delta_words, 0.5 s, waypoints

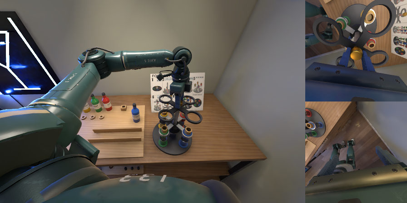R 381 137 19, 0 100 0, 87 0 -50, 110. L 127 317 363, 13 99 -9, 51 1 86, 32. Base. Head 30 40. Camera 597, 0 64 77, 100 0 0

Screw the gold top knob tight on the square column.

R right 0 L left 3 up 1 near 1 tipaway 1 cw 65 tipright 1 close 8 B500500500 E500500
